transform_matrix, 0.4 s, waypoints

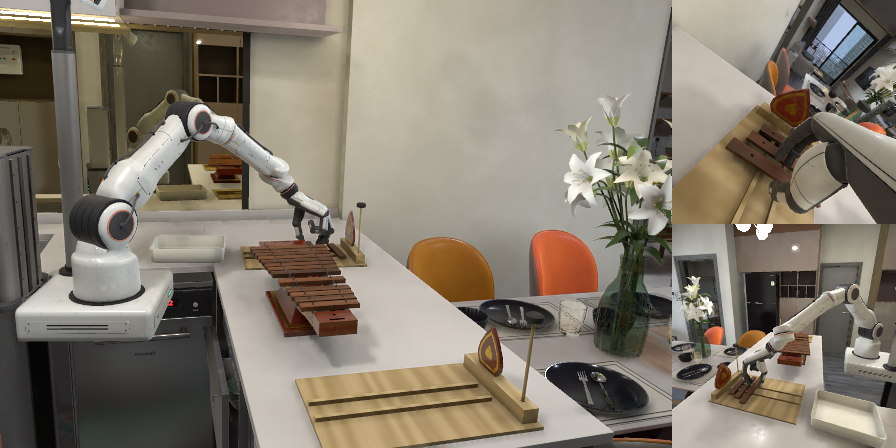R 593 561 57, 3 1 -100, 99 13 3, 34, tips 21 38 177, 34 94 178, 9 94 178, -14 57 94, -30 55 84. Base. Camera 444 -1320 589, 12 96 -24, 99 -11 5
matrix: -0.128 0.991 0.029 0.593 0.992 0.127 0.009 0.561 0.005 0.030 -1.000 0.057; gripper: 0.034; thumb: 0.021 0.038 0.177; index: 0.034 0.094 0.178; middle: 0.009 0.094 0.178; ring: -0.014 0.057 0.094; little: -0.030 0.055 0.084
base: 0.000 0.000 0.000

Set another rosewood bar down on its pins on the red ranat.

matrix: -0.129 0.991 0.029 0.582 0.992 0.129 0.002 0.560 -0.002 0.029 -1.000 0.043; thumb: 0.021 0.039 0.177; index: 0.034 0.095 0.178; middle: 0.009 0.095 0.178; ring: -0.014 0.058 0.094; little: -0.030 0.056 0.084
